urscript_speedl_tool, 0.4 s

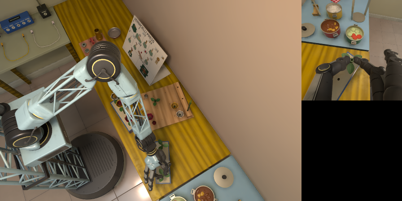R 16 1230 69, 32 76 -57, -83 -7 -55, 6, tips 0 -16 176, 30 101 174, 0 14 178, -30 98 175. Base. Camera 1401, -4 92 39, 100 4 0

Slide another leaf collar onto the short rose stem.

speedl(in_tool([-0.015, -0.002, 0.018, 0.00, 0.00, 0.00]), a=5)
rq_move(255)
set_thumb([0.000, 0.000, 0.000])
set_index([0.000, 0.000, 0.000])
set_middle([0.000, 0.000, 0.000])
set_ring([0.000, 0.000, 0.000])
set_base([0.000, 0.000, 0.000])
